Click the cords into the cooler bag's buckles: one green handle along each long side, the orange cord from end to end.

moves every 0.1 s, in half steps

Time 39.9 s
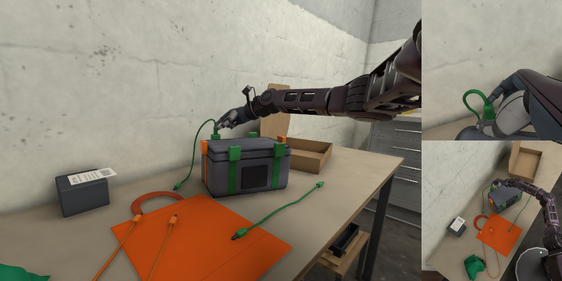C513 R507528438421560488482496598017t512519605i514559605m506537562r492533556l482533550e585502366

R500484498i495498500
R499488496
R499492494
Ri499501500
hold
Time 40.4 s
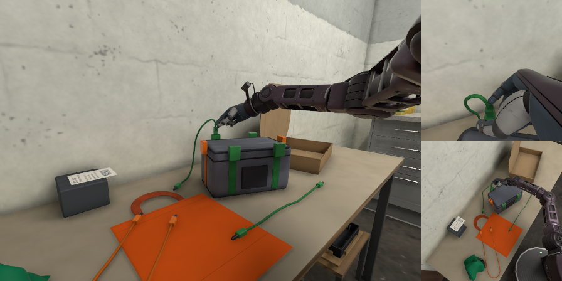C513 R507527438422561487482498598017t512519605i512559605m506537562r492533556l482533550e585500366

hold
Ri500500499
R497500497
Ri501500500
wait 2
R508492498
R518480500
R535460502e511502495
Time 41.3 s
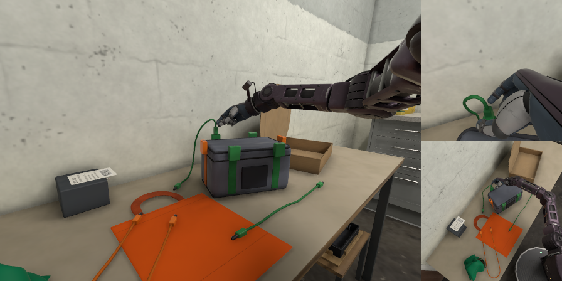C513 R509525439422561487482498598017t512519605i513559605m506537562r492533556l482533550e586500366

R544444504502498498500
R535442500505496493500
R513458493509492484500
R480488484516486472500
R453518476522482462500
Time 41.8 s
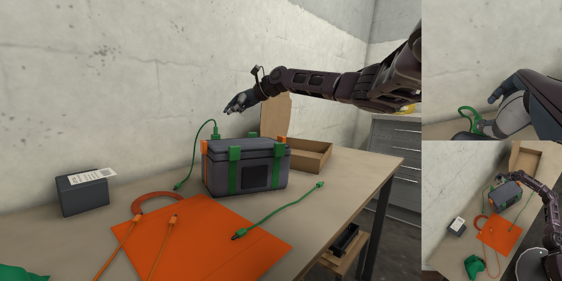C513 R515516438429570487476495597017t512519605i513559605m506537562r492533556l482533550e588496366

R438538471527480455500
R431548468528478453500
R429550467528478453500
R429550467526478453500
R428550465528478453500
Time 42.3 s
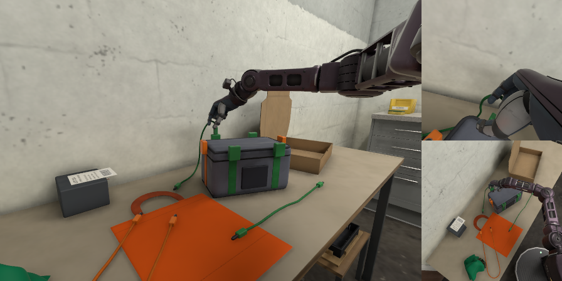C513 R500527432463593496456486589017t512519605i513559605m506537562r492533556l482533550e580489370

R428552465528476453500
R431552466528478453500
R431554466528478453500
R430554465528478453500
R430554465526478453500
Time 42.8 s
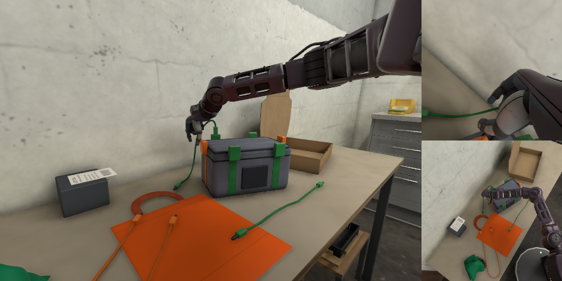C513 R485541424500599516434488575015t512520604i513559605m506537562r492533556l482533550e561485374

R430554465528478453500
R435556468527478455500
R447560473522482462500
R461562480516488472500e416514482
R478554486509494484500e441514485
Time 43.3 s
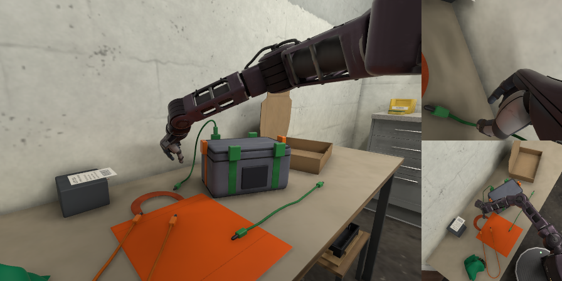C513 R471555418528588538421499561017t512519604i513559605m506537562r492533556l482533550e537487371

R490538494505496495500e467512491
R499520496e487508497
R502506498
hold
R502498498
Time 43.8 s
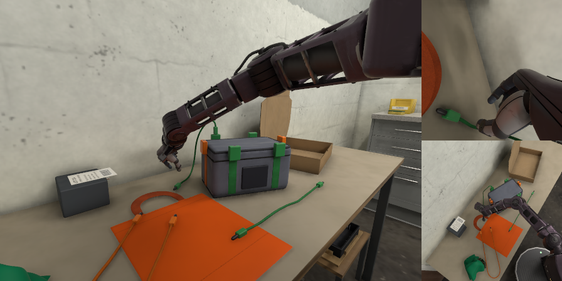C513 R470560418530587540420500560017t512519604i513559605m506537562r492533556l482533550e533488370

hold
hold
hold
R504498499
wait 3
R503508493500490498500
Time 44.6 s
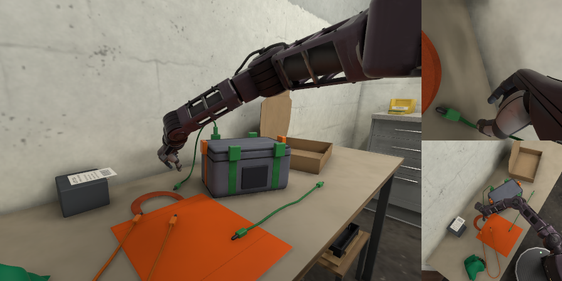C513 R471560418529587540420500560017t512519604i513559605m506537562r492533556l482533550e533488370

R508520490500478498500
R513532485500464500500
R513538485500458500500
R511542487500460500500
R510542490500468500500
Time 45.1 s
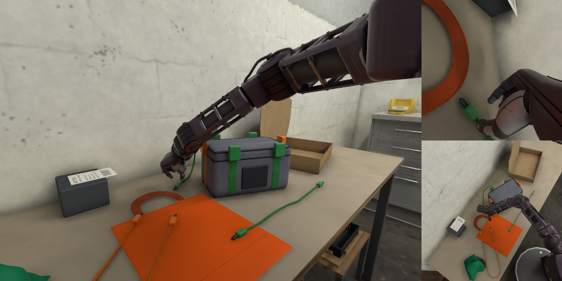C513 R472569415517587547406500534017t512519604i513559605m506537562r492533556l482533550e539490371

R507538496500482500500
R504532499t501505500i500495500
R502518500
Rt500505500i500495500
Rt500504500i500494500
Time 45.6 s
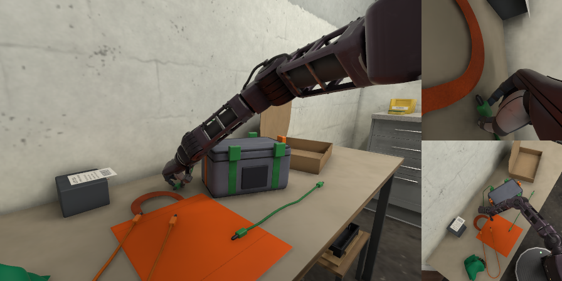C513 R473574415515587548404500529009t513524604i513554606m506537562r492533556l482533550e538493371

Rt500504500i500495500
R500500498t500504500i500494500
Rt500504500i501494500
Rt500502499i501497499
Rt501507498i501493497m500500499r500501499l500500499
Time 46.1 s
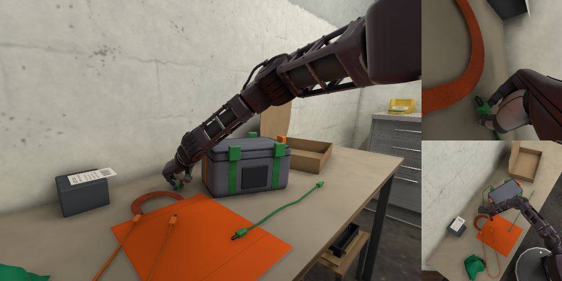C513 R473574415515587548404500529005t513526605i513550606m506537562r492533556l482533550e538493371

Rt502511496i502489495m500500497r500500497l501500498
Rt502512496i502488495
Rt501512496m500500497l501500498
Ri502489496m500500497r500500498l501500498
Rr500500498
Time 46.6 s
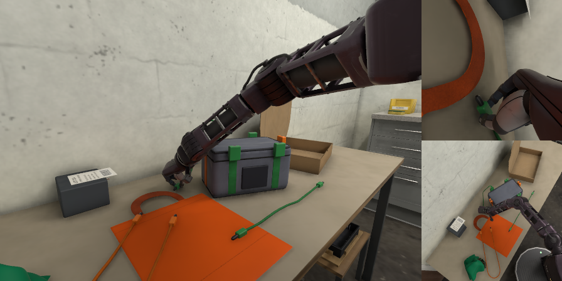C513 R473575415515587548404500529003t513527604i514549605m506537558r492533552l483533547e538493371

Rm500500497r500500498l500500498
hold
R500498498498502500500m500500498r500500498l500500498
R500498498495508503500m500500498r500500498
R496498501487518507500
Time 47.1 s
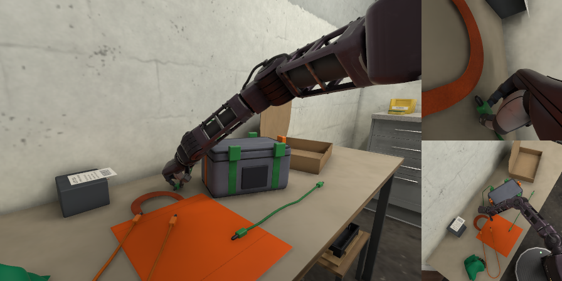C513 R473575415515588545405500532003t513527604i514549605m506537555r492533550l482533545e538493371

R495498503482528510500t502512497m500500498r500501498l500501498
R493498504476534512500
R491500504474540514500
R491500504473542518500e475498491
R493500504474542520500e480502494
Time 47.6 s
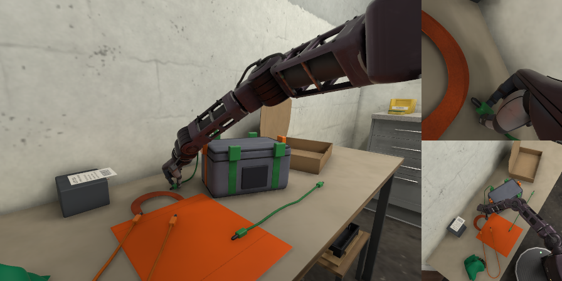C513 R471575416515597521420499560003t512527604i514549605m506537553r492534548l482534543e533493370

R492498502476542522500t503512496r500501499l500501500
R495500503478542521500
R494500501481542523500
R494500501481542525500
R496500501483544526500r499501500
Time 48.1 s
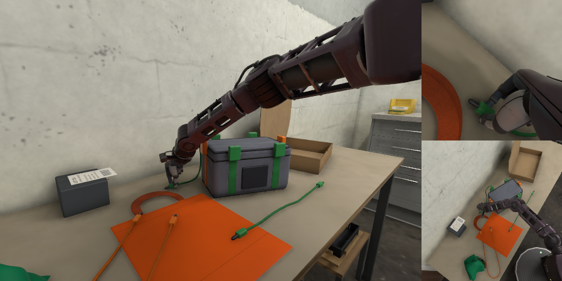C513 R469575416501600502443500582003t513527604i514549605m506537553r492535547l482535543e532494369

R496500501484544528500
R496500499488544529500
R496500499491542531500
R498500498493542530500
R497502497493542532500
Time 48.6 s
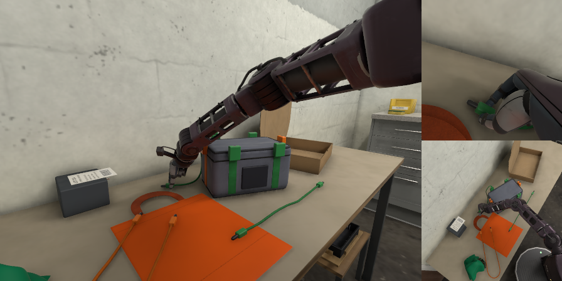C513 R468575416476597495476499597003t513527604i514549605m506537553r491536547l482535543e534495369

R495502497495544534500
R495502495499544533500
R493502495501544533500
R493502495503542532500
R492504494505544532500
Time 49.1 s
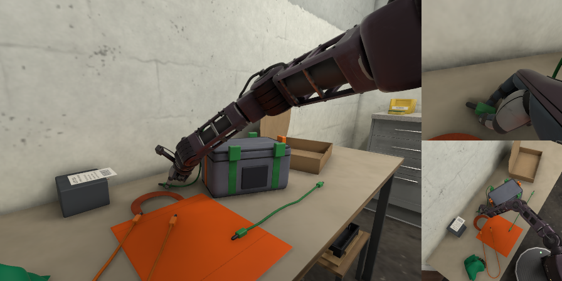C513 R465575416449586509515499599003t513527604i514549605m506537553r491536547l482535543e535498369

R492504494507544531500t504512496
R492504494509540529500
R492502494508534525500
R495500495506526519500e491524490
R497496497505516511500
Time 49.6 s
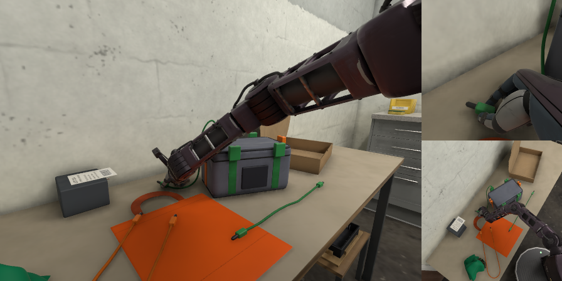C513 R464575416438573529543500590003t515528604i514549605m506537553r491536547l482535543e532503367

R500482500505506503500
R500458500505498497500e523492509
R500452502507496494500t501512496i501489496e521488510
hold
R500488500502498498500
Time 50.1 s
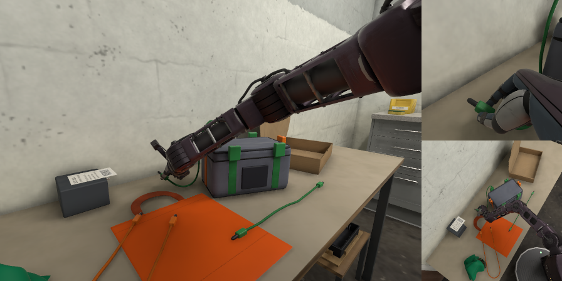C513 R464568417439573532542496591003t516528604i513549605m506537553r491536547l482535543e535502368

hold
R502498498t499512496
hold
hold
hold
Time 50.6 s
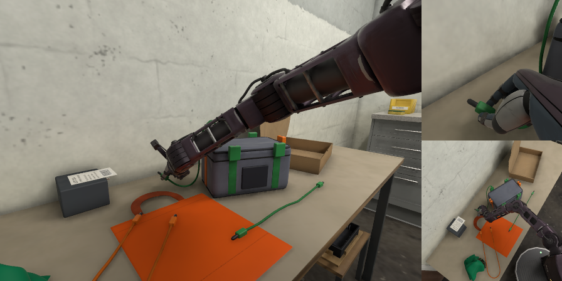C513 R464568417439573531542496591003t515528604i513549605m506537553r491536547l482535543e536502368

R498458502510490490500
R499416506521480477500
R501384512530474469500
R503384512533470464500
R503386512533468464500
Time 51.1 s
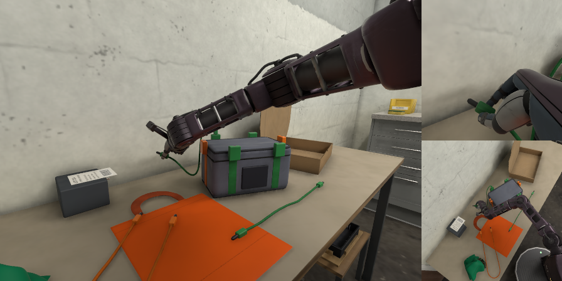C513 R464547419450579536521470593003t515528604i513549605m506537553r491536547l482535543e541494371

R503388512533468464500
R501388512533468464500
R501388512534468461500
R501386512534468461500
R503388512534468461500
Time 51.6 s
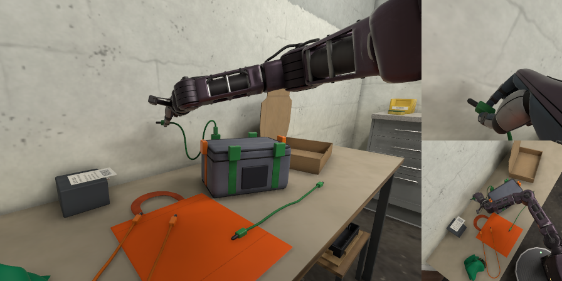C513 R465523422462581546487447584003t515528604i513549605m506537553r491536547l482535543e550486373

R511400512535468463500
R524414515535468463500
R547442518534468461500t499511496
R571470523532468462500e581480496
R590494527532468462500e594484489
